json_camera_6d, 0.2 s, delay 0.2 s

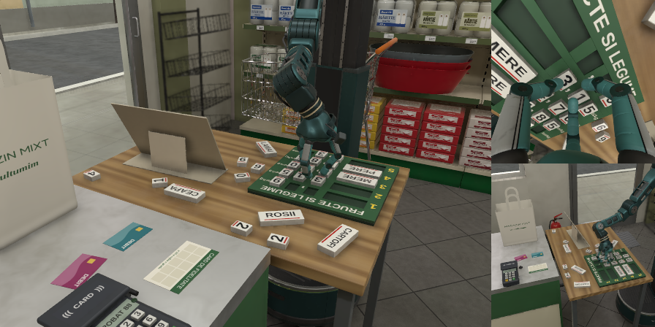R 175 17 1034, 0 91 42, -100 -2 4, 33, tips 0 -27 151, 21 12 150, -21 12 150. Base. Camera 500, 0 -91 -42
{"arm": {"position": [0.175, 0.017, 1.034], "rotation": [-0.043, 0.420, -0.907, -0.999, -0.019, 0.039], "gripper": 0.033, "thumb": [0.000, -0.027, 0.151], "index": [0.021, 0.012, 0.150], "middle": [-0.021, 0.012, 0.150]}, "base": [0.000, 0.000, 0.000]}

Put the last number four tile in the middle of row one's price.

{"arm": {"position": [0.090, 0.000, 1.029], "rotation": [-0.234, 0.388, -0.891, -0.972, -0.101, 0.211], "gripper": 0.047, "thumb": [0.000, -0.032, 0.152], "index": [0.028, 0.016, 0.153], "middle": [-0.027, 0.016, 0.153]}, "base": [0.000, 0.000, 0.000]}
